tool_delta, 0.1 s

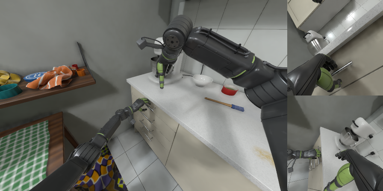R 80 207 423, 0 100 0, 0 0 100, 96, tips 15 -12 123, 21 106 124, 4 106 125, -13 107 122, -28 104 102. L 29 511 574, 64 59 48, -47 80 -37, 39, tips 15 -20 124, 21 -74 125, 4 -74 125, -12 -75 122, -28 -77 109. Base. Head 0 35. Camera 1317, 0 58 82, 100 0 0

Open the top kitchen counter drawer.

R500500500 L500501501500500500498t500498501i500502500m500502500r500503500l500503500 B500500500
